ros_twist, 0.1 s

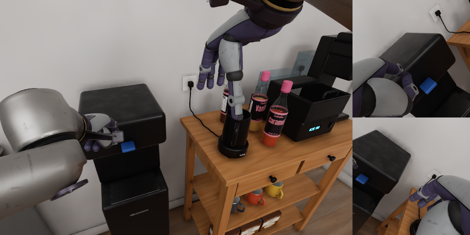R 334 -205 1316, 0 0 -100, 100 -5 0, 106, tips 16 -12 136, 28 115 137, 5 116 138, -18 116 134. L 458 24 1136, 17 -4 -98, -96 23 -18, 0, tips 36 -86 104, 29 -124 133, 5 -28 84, -11 -25 77. Camera 55 -28 1466, 81 -27 -53, -32 -95 0

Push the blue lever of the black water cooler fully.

right_twist: {linear: {x: 0.000, y: 0.000, z: 0.000}, angular: {x: 0.00, y: 0.00, z: 0.00}}
right_gripper: {position: 0.106}
right_thumb: {thumb_x: 0.000, thumb_y: 0.000, thumb_z: 0.000}
right_index: {index_x: 0.000, index_y: 0.000, index_z: 0.000}
right_middle: {middle_x: 0.000, middle_y: 0.000, middle_z: 0.000}
right_ring: {ring_x: 0.000, ring_y: 0.000, ring_z: 0.000}
left_twist: {linear: {x: 0.094, y: -0.062, z: -0.142}, angular: {x: -0.02, y: -0.07, z: -0.07}}
left_gripper: {position: 0.000}
left_thumb: {thumb_x: 0.000, thumb_y: 0.000, thumb_z: 0.000}
left_index: {index_x: 0.000, index_y: 0.000, index_z: 0.000}
left_middle: {middle_x: 0.000, middle_y: 0.000, middle_z: 0.000}
left_ring: {ring_x: 0.000, ring_y: 0.000, ring_z: 0.000}
